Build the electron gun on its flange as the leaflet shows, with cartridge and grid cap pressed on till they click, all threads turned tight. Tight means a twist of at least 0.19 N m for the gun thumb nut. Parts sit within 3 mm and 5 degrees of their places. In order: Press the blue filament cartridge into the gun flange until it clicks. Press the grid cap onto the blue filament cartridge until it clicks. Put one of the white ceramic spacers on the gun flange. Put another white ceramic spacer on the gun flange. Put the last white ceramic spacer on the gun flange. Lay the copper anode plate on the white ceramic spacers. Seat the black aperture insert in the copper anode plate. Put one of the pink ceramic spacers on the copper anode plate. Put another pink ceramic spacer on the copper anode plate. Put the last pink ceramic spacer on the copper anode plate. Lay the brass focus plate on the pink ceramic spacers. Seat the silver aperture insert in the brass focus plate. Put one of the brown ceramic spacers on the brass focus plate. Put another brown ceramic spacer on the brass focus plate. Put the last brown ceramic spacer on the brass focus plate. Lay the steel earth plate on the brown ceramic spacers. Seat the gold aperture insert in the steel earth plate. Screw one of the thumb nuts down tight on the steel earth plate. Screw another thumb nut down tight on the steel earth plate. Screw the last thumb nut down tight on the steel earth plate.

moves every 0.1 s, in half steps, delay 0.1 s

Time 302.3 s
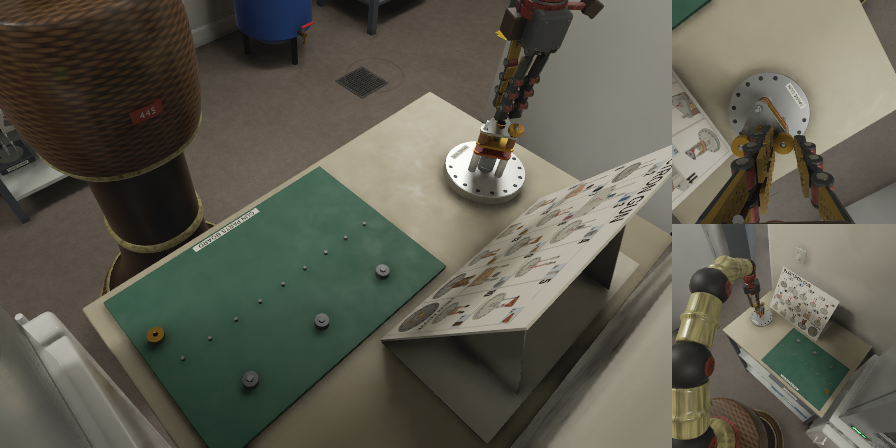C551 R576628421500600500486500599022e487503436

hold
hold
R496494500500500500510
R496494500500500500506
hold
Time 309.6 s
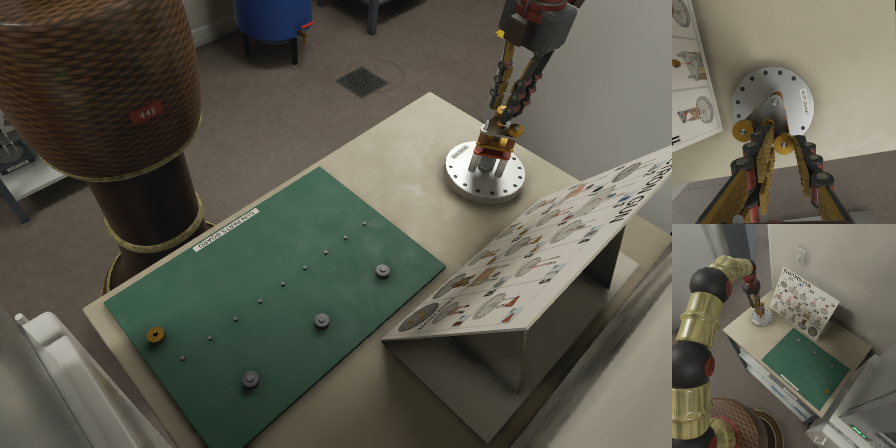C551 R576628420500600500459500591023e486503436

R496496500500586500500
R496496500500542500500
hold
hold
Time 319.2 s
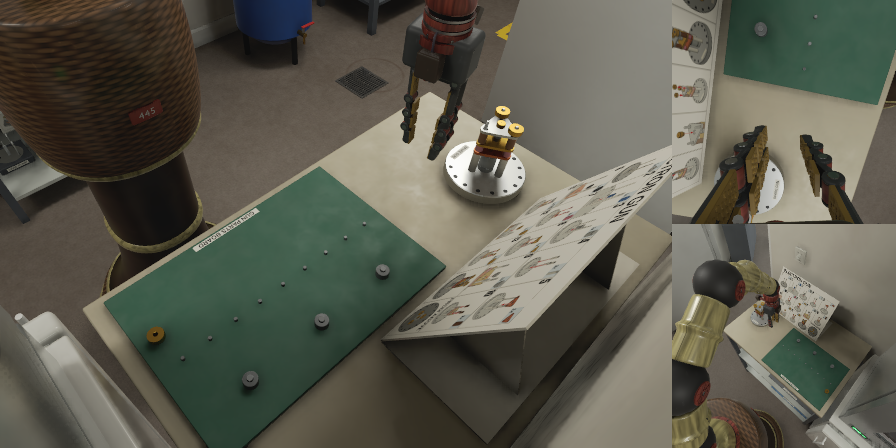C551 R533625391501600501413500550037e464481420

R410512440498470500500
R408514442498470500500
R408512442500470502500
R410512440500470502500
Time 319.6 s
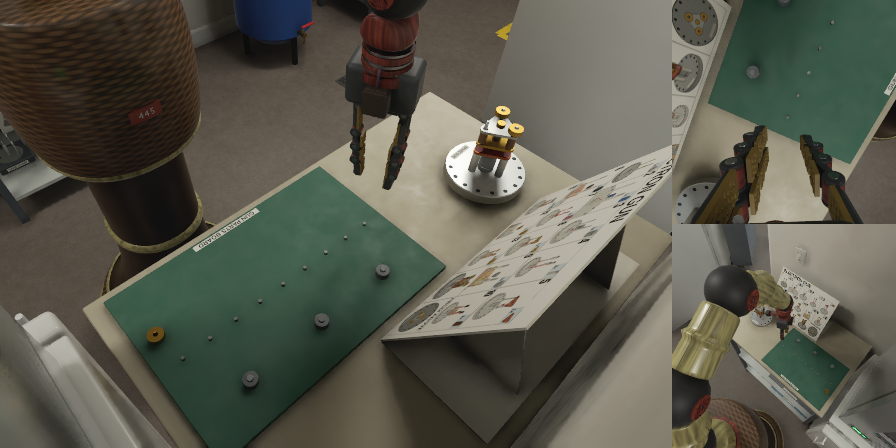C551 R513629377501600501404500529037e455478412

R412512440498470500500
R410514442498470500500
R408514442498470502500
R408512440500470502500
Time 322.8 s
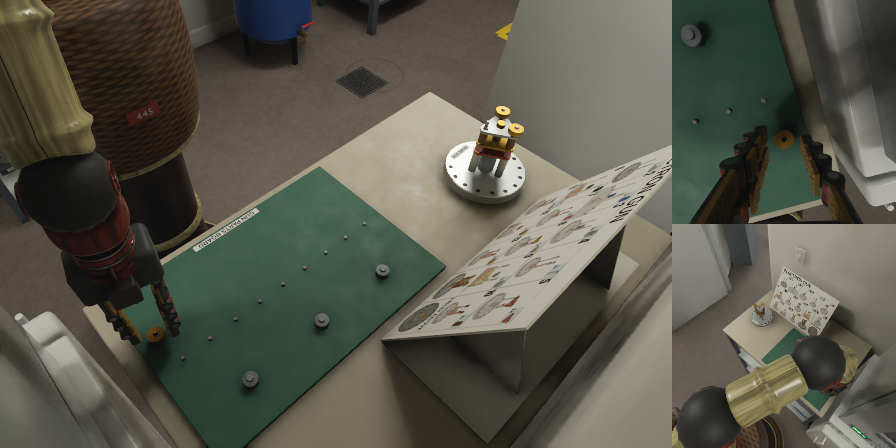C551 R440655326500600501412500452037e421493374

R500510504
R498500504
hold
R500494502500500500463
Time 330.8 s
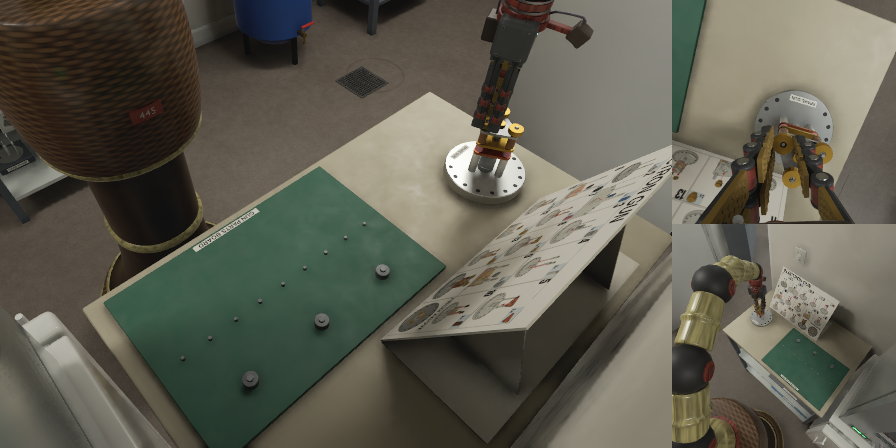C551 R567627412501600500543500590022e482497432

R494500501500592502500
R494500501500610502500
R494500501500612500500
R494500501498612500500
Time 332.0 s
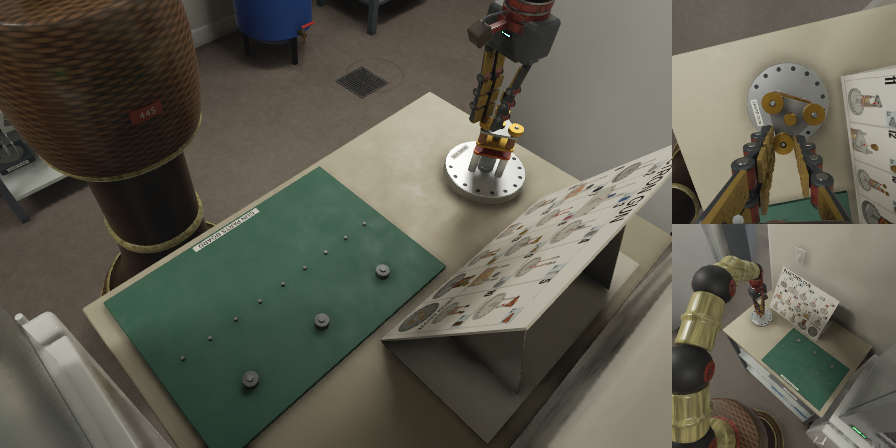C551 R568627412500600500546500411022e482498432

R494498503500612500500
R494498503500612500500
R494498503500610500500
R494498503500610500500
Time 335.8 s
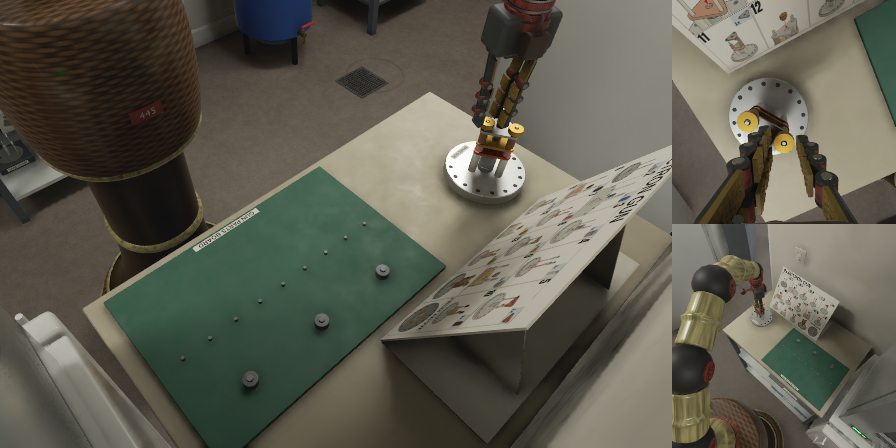C551 R567626412500600500409500459028e482497432

R498496500500390500500
R498496500500388500500
R496496500502388500500
R496496500502390500500
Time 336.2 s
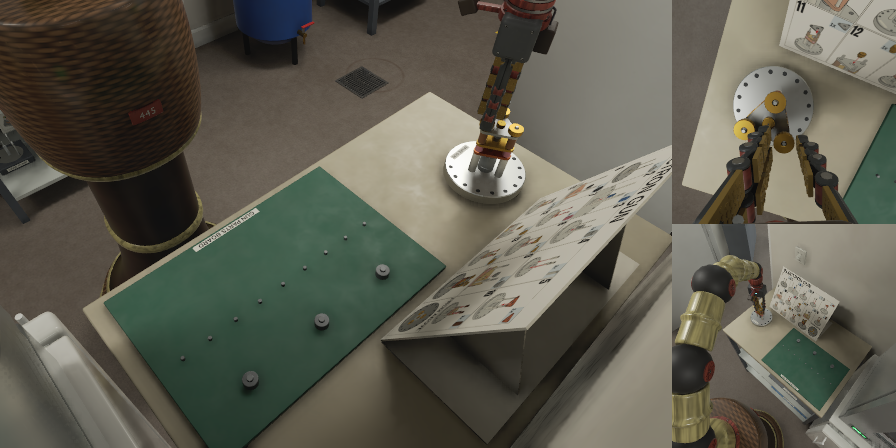C551 R568626412500600499470499405028e482497432

R496496500500390500500
R496496500500390500500
R496496500500390500500
R496496500502388500500
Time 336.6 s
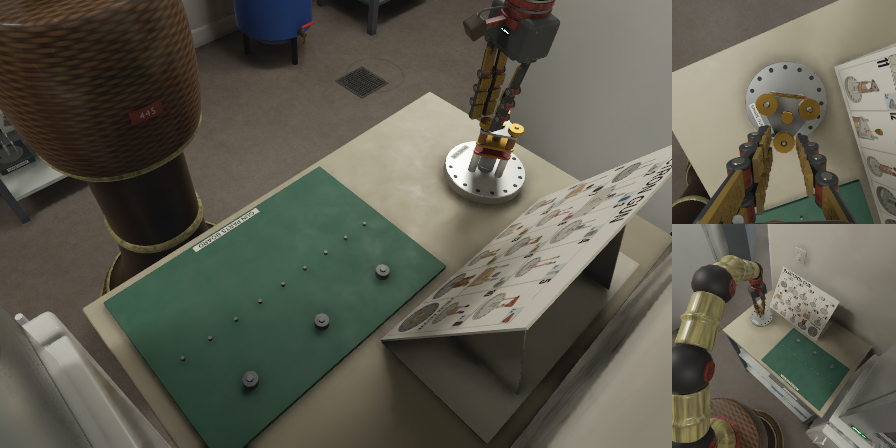C551 R567626412500600500550500413028e482497432

R496496500502388500500
R498494500500390498500
R498494500500390498500
R496496500500388500500
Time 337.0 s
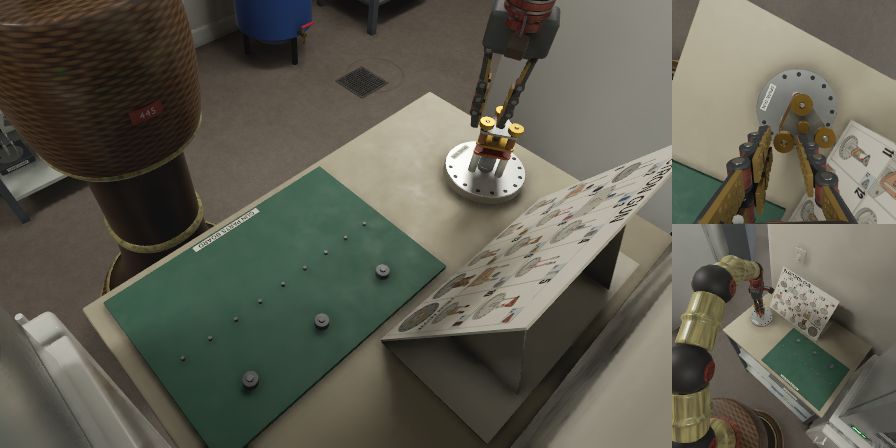C551 R568626412500600500599500490028e482497432

R496500500500388500500
R496502500502390500500
R496502500502390500500
R498498500500396500500
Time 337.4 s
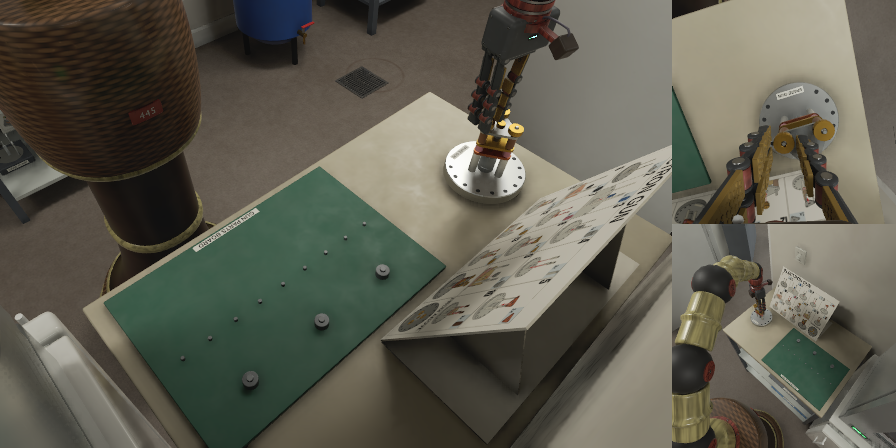C551 R567627412500600500581500559028e482498432

R496496500500436500500
R496494500500478498500
hold
R496496500500500500500
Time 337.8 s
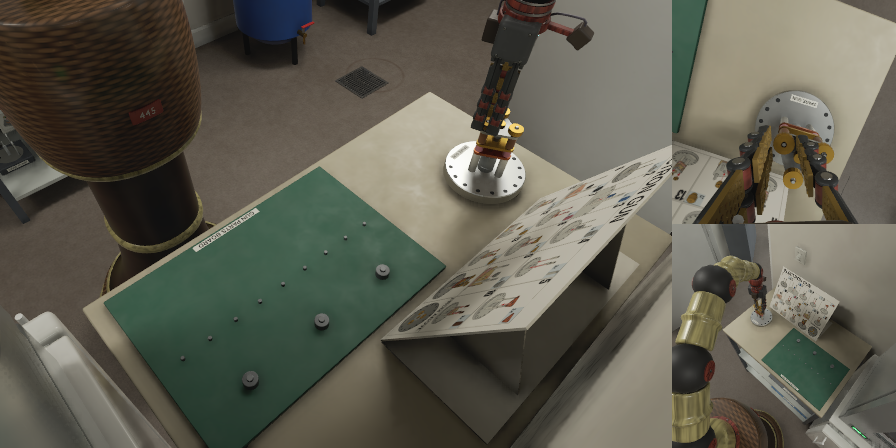C551 R567627412500600500543500590028e482498432

hold
R498496500
R498496500500500500492
hold
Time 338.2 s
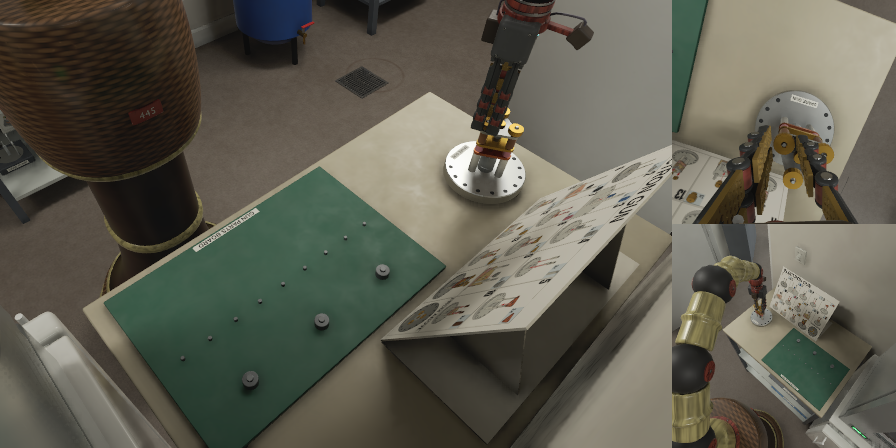C551 R568627412500600500543500590028e482498432

hold
R496494500
hold
hold
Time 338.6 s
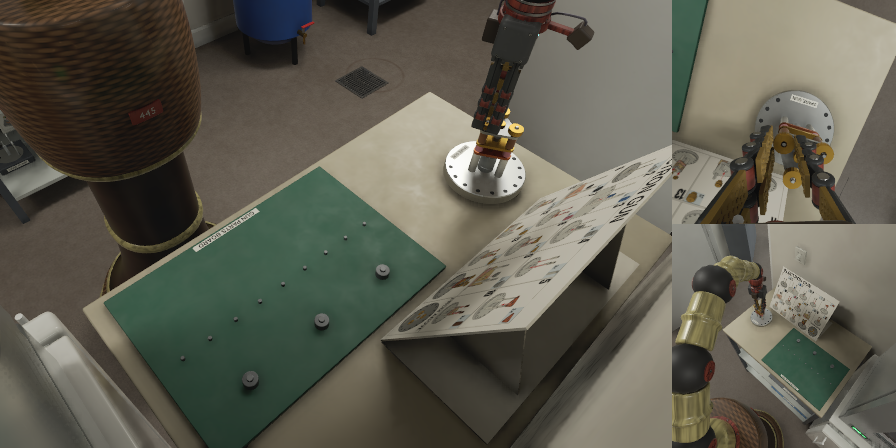C551 R568627412500600500543500590023e482498432

hold
R496496500500500498496
R496496500500508498500
R496496500500546500500
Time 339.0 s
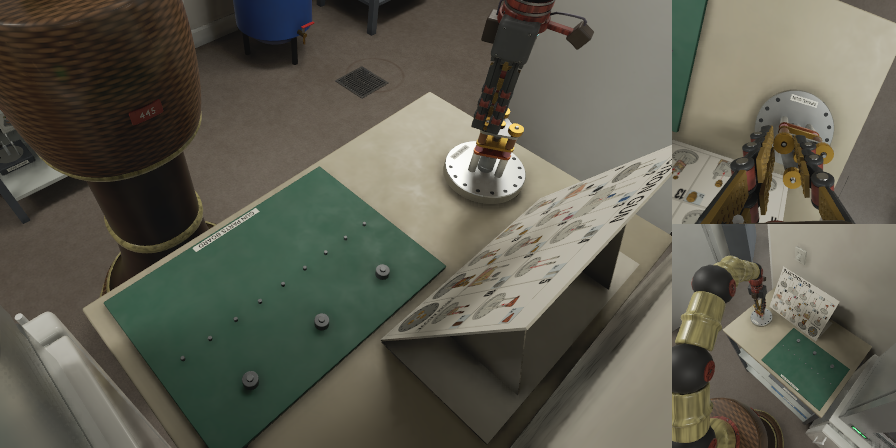C551 R567627412500600500543500590023e482498432

R496496500500588500500
R496496500500608500500
R496496500500610500500
R496496500500610500500
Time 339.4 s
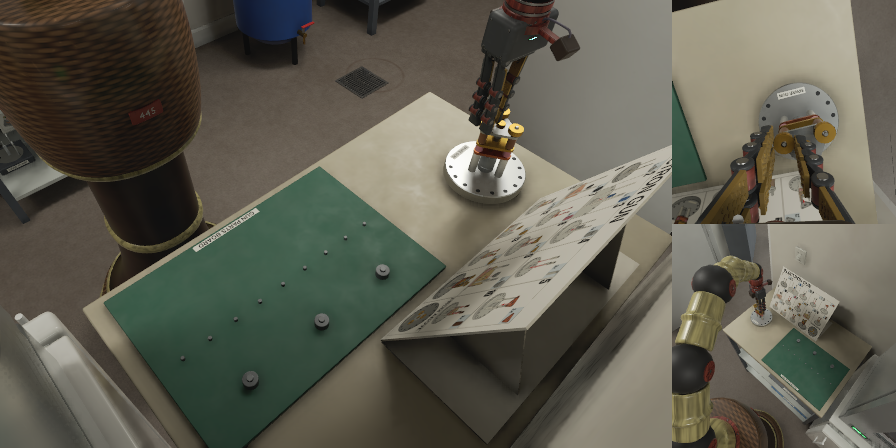C551 R567627412500600500593500536023e482498432

R496496500500612500500
R496496500500612500500
R498496500500612500500
R498496500500612500500
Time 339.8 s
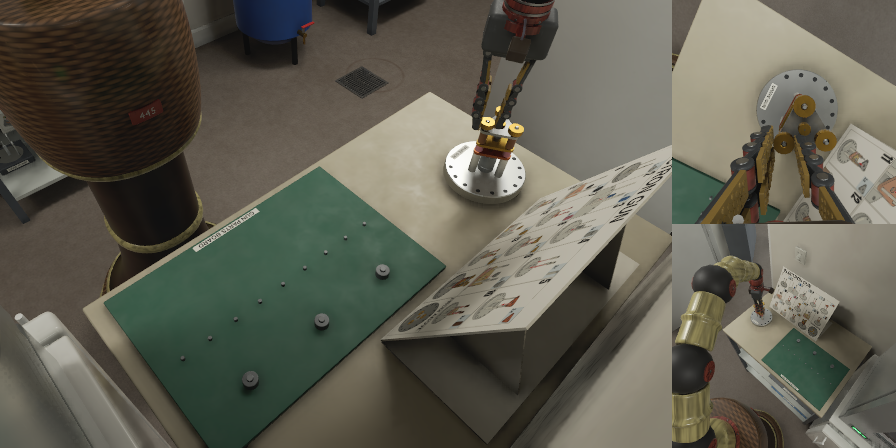C551 R567627412500600500589500455023e482498432

R498496500500610500500
R498496500500610500500
R498496500500612500500
R498496500500612500500
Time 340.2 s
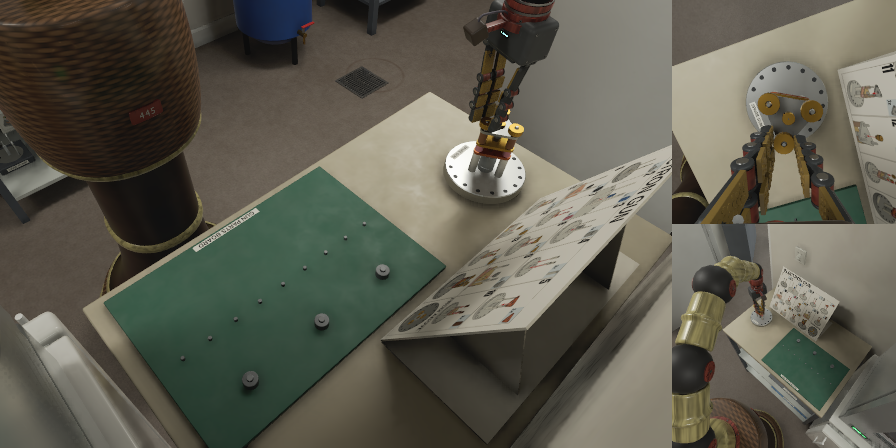C551 R567627412500600500536500407023e482498432

R498496500498610500500
R498496500498610500500
R498496500500612498500
R496496500500612498500
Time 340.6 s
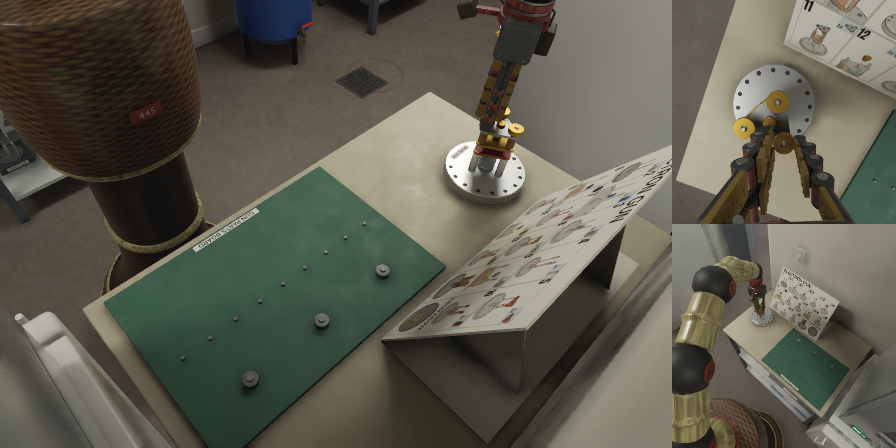C551 R567627412500600500446500416023e482498432

R496496500500610498500
R496496500500610500500
R496496500498612500500
R496496500498612500500
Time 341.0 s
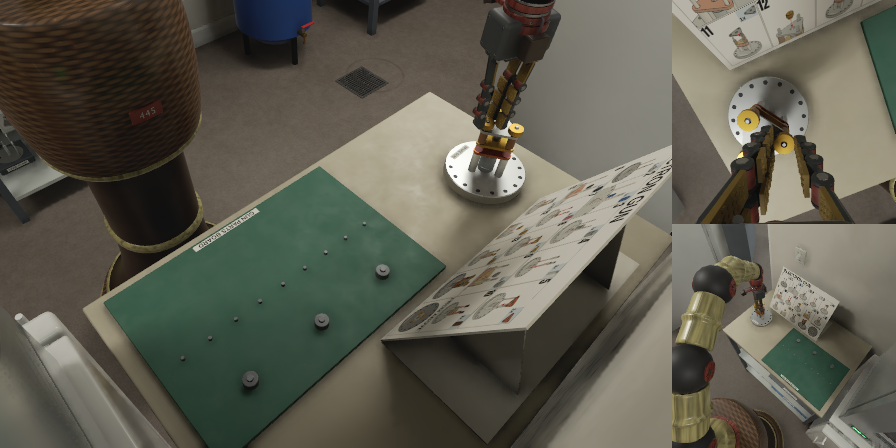C551 R567627412500600500401500484023e482498432

R496496500500610500500
R496496500500610498500
R496496500498612500500
R496496500498612500500
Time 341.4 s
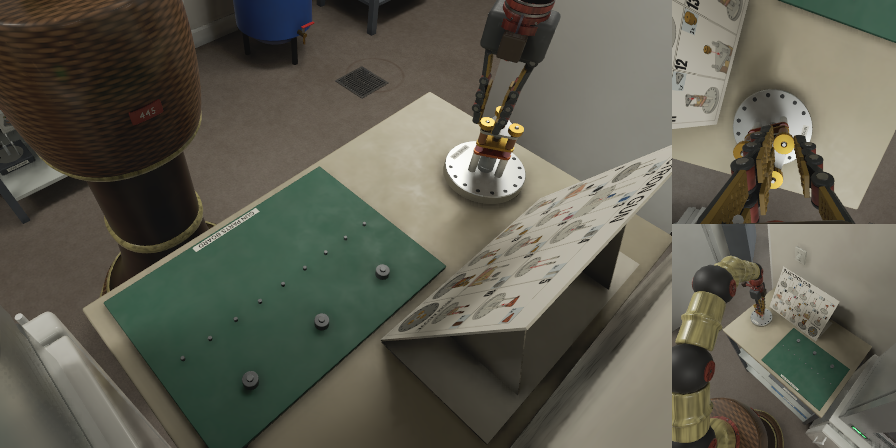C551 R567628412500600500422500562023e482498432

R496496500500612500500
R496496500500610498500
R496496500498602500500
R496496500498564500500
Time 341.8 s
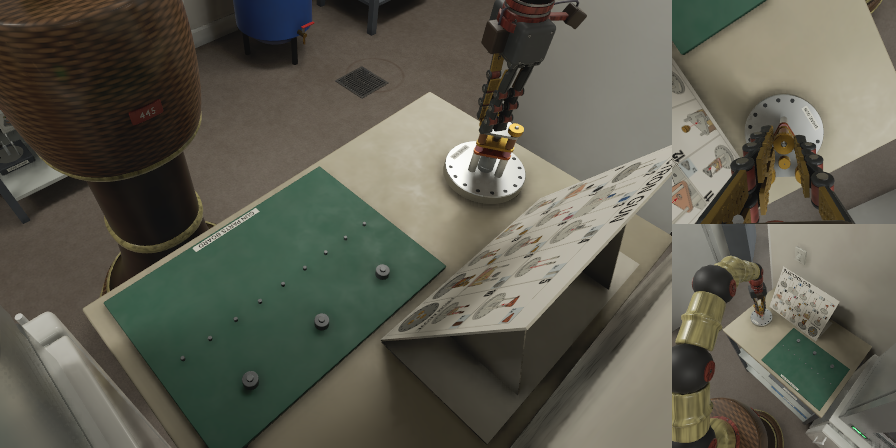C551 R567628412500600500492500600023e482498432

R496496500500524500500
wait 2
R496496500500500500510
R496496500500500500506
hold
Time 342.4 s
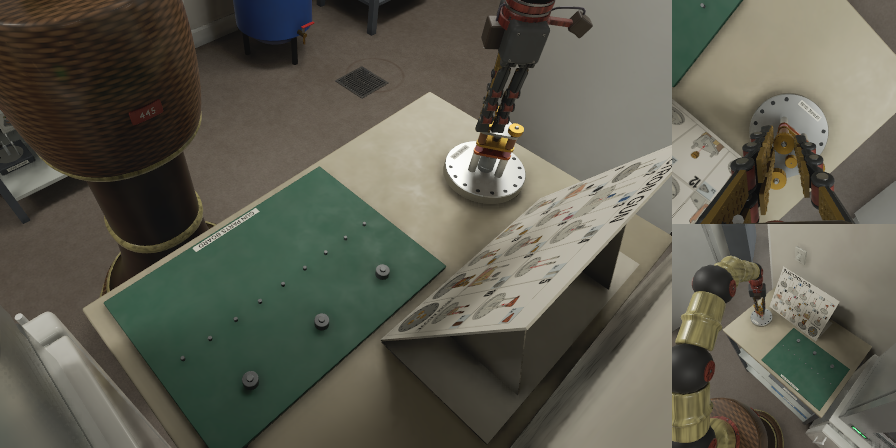C551 R567628412500600500502500600023e482498432

hold
hold
hold
R498494500500492500500
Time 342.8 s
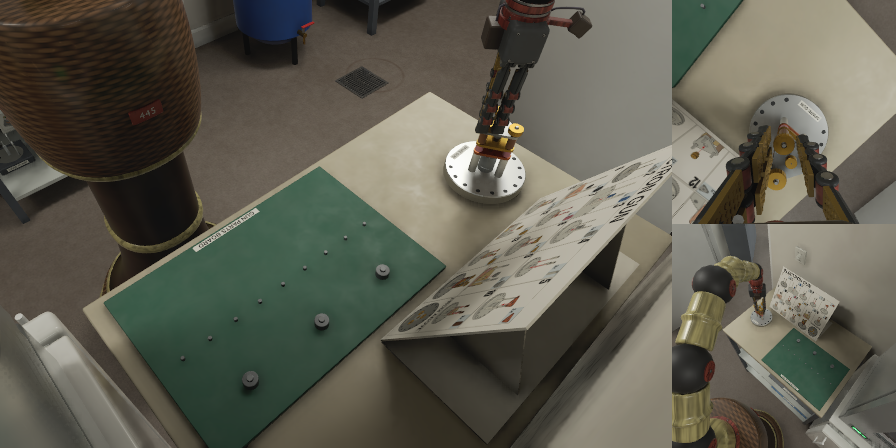C551 R567628412500600500502500600029e482498432

R498490500500454500500
R498488500500412500500
R496490500500392500500
R496494500502388500500
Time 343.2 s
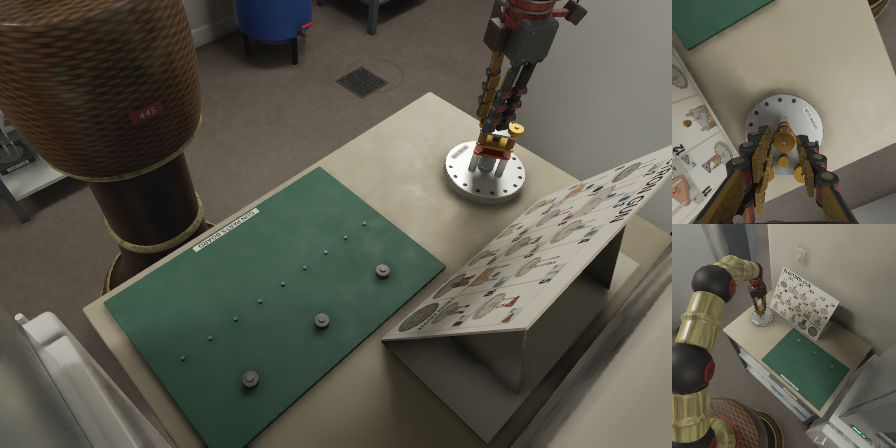C551 R568626412500600499450500586029e482497432

R496496500502388500500
R496496500500390500500
R496496500500390500500
R496496500502388500500
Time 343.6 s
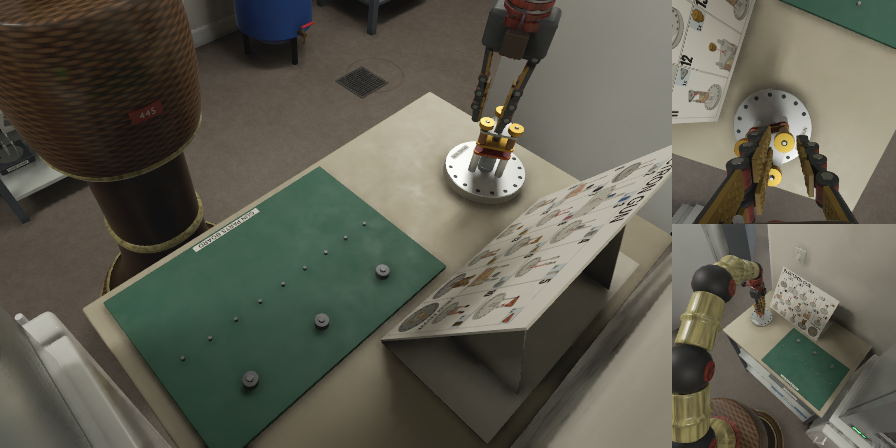C551 R568626412500600499402500521029e482497432

R496496500502388500500
R496496500500390500500
R496496500500390500500
R498496500500390500500
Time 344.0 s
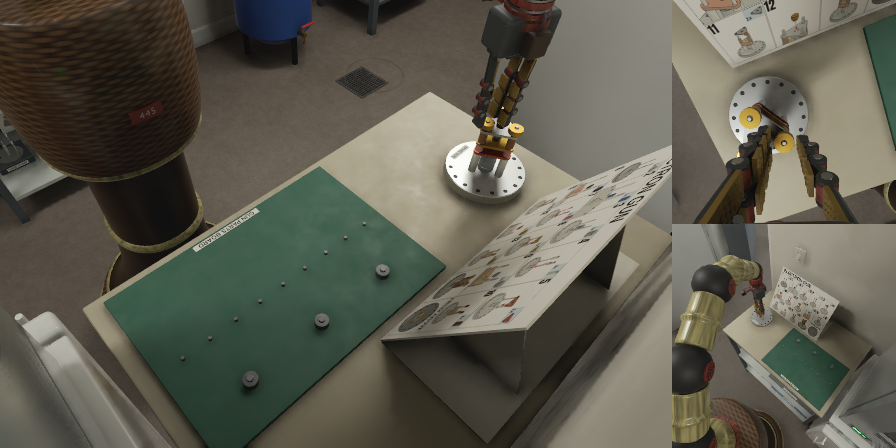C551 R567626412500600500414500450029e482497432

R498496498502388500500
R496496500502388500500
R496496500500390500500
R496494500500390500500
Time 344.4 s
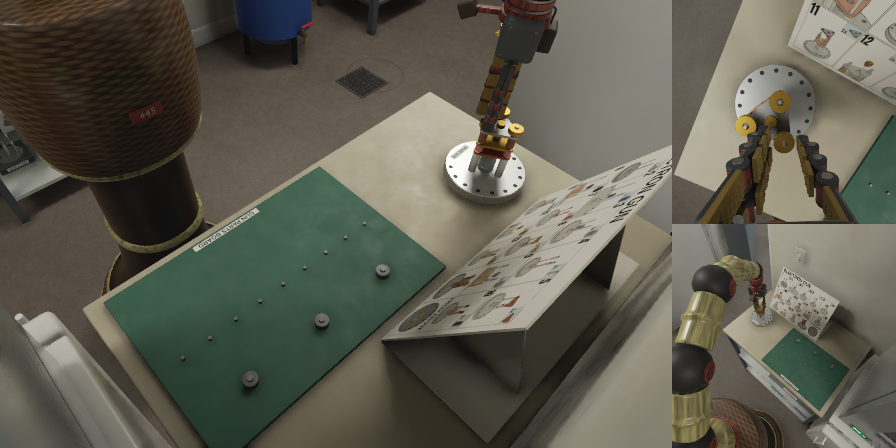C551 R568627412500600500490500401029e482497432

R496494500500388500500
R496496500500388500500
R496498500502390500500
R498496500502390500500
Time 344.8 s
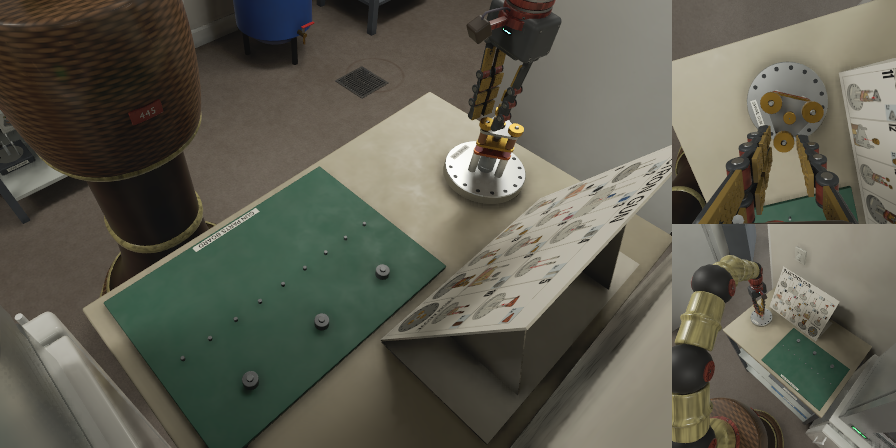C551 R567626412500600500567500426029e482497432

R498496500500390500500
R496496500500388498500
R496496500502388500500
R496494500500390500500
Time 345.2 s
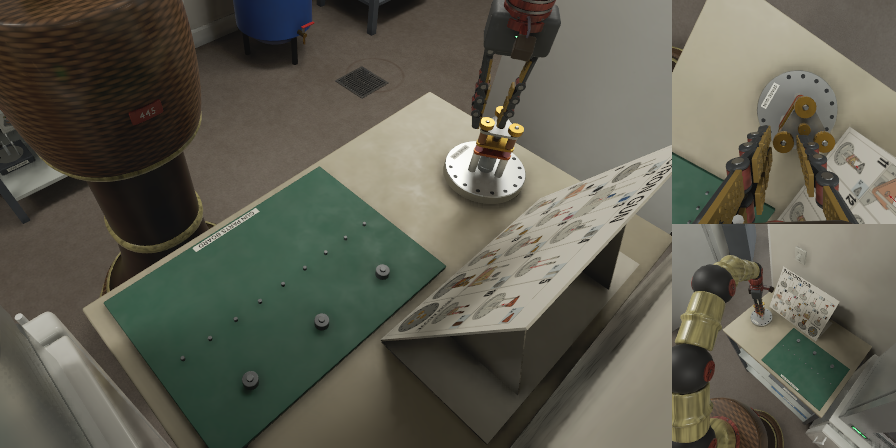C551 R568626412500600500600500501029e482497432

R496500500500390500500
R496504500502388500500
R496502500502388500500
R498496500500398498500
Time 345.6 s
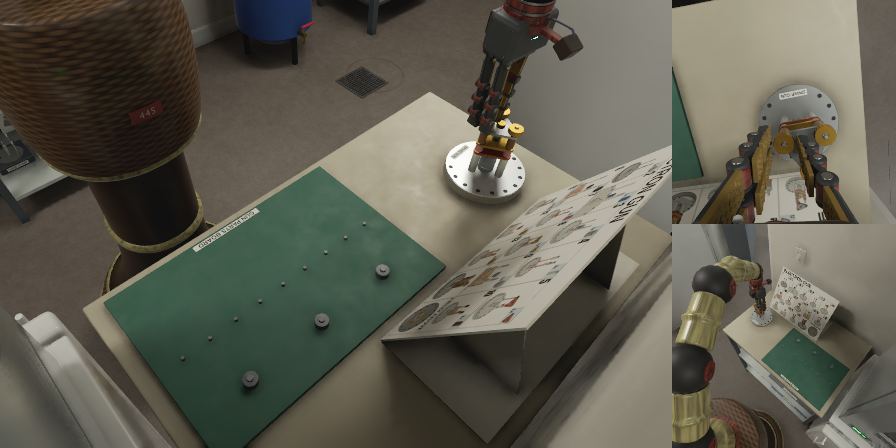C551 R568628412499600500566500575029e482498432

R496494500500436498500
hold
R496496500500496500500
hold
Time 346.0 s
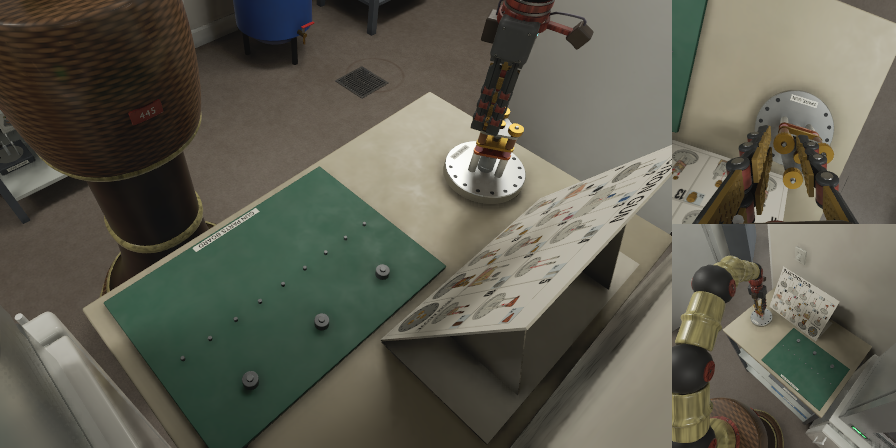C551 R567627412500600500542500591029e482498432

hold
R498496500500502500491
R496496500
hold
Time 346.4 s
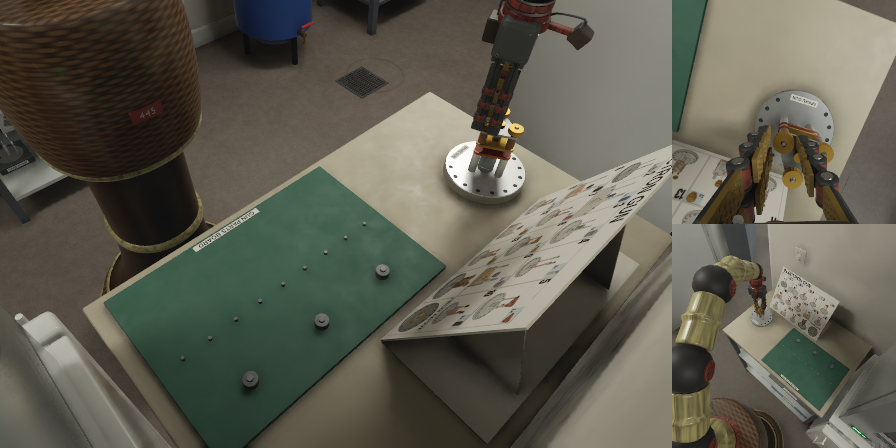C551 R568627412500600500543500590029e482498432

hold
hold
hold
hold
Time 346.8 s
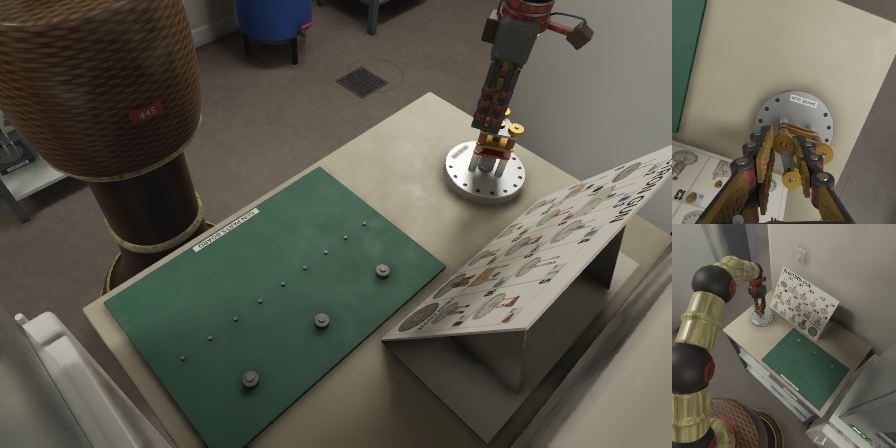C551 R568627412500600500543500590023e482498432

hold
R496496498500506500496
R496496498500546500500
R496496498500588500500
R496496498500608500500
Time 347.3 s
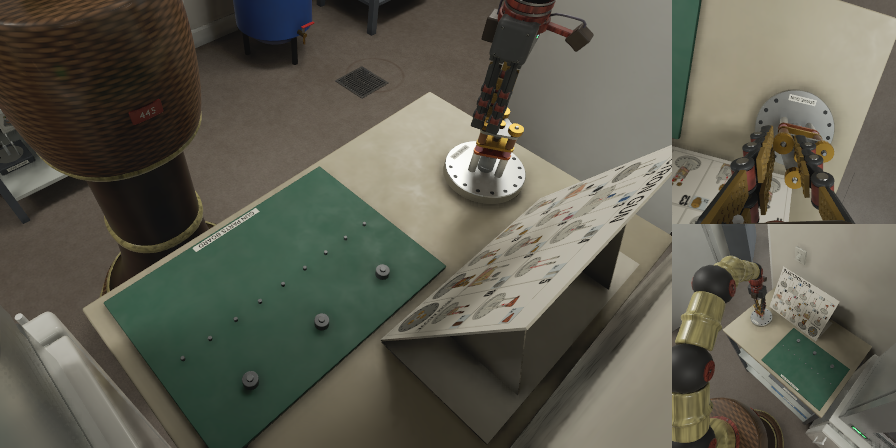C551 R568627412500600500563500578023e482498432

R496496498498612500500
R496496500498612500500
R496496500498612500500
R496496500500610500500
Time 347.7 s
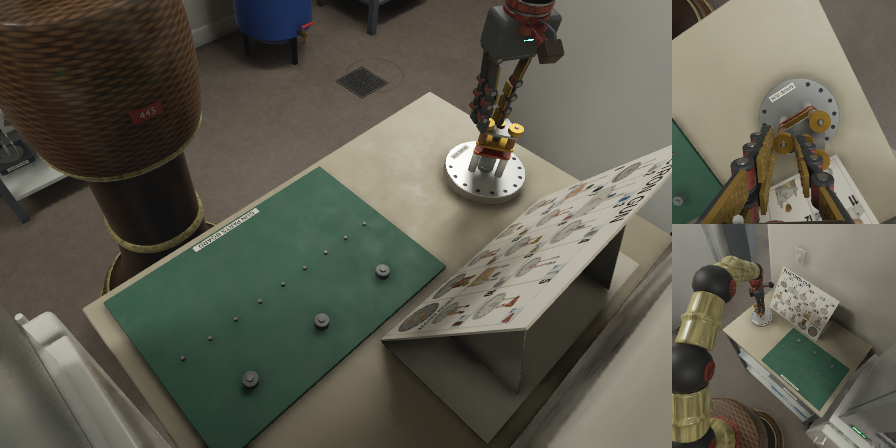C551 R568627412500600500600500506023e482498432

R496496500500610500500
R496496500500612500500
R496496500500612500500
R496496500500612500500
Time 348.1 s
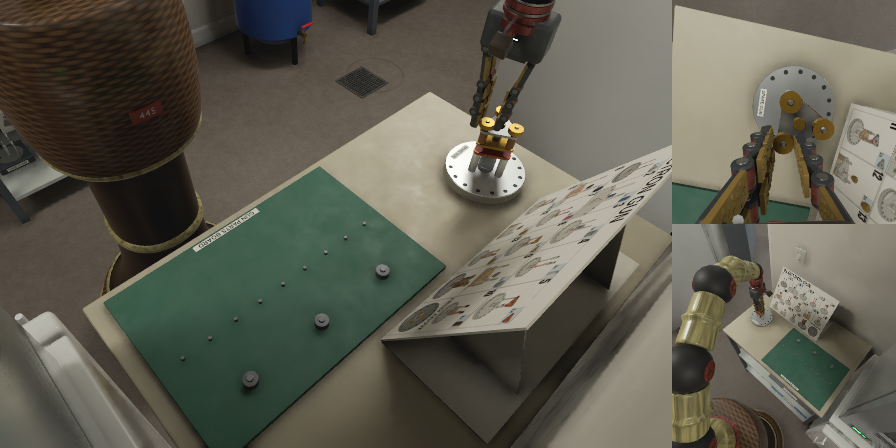C551 R568628412500600500578500437023e482498432

R496496500498610500500
R496496500498610500500
R496496502500612500500
R498496500500612498500
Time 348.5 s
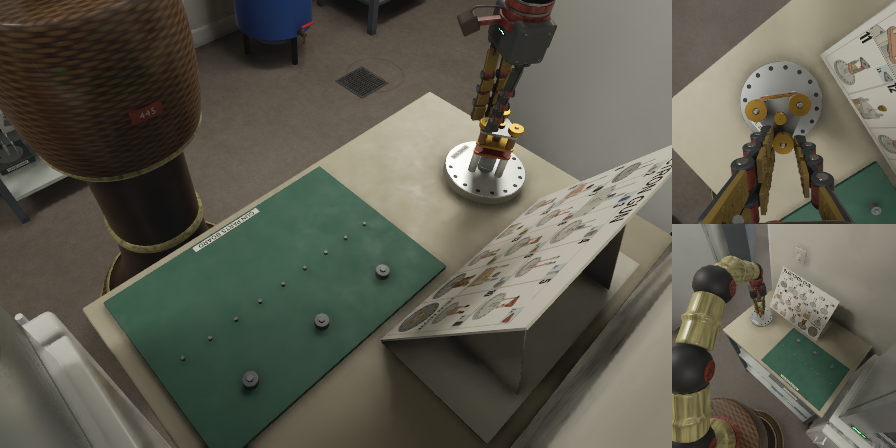C551 R567628412500600499506499400023e482498432

R498496500500610498500
R498496500500610500500
R498496500500612500500
R498496500500612498500
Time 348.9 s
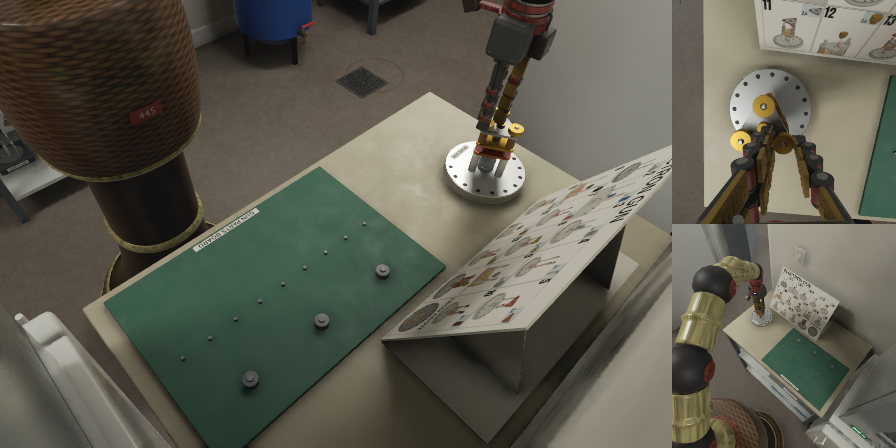C551 R567628412499600500423499436023e483498432

R498496500498612498500
R498496500498612498500
R498496500500610498500
R498496500500610498500
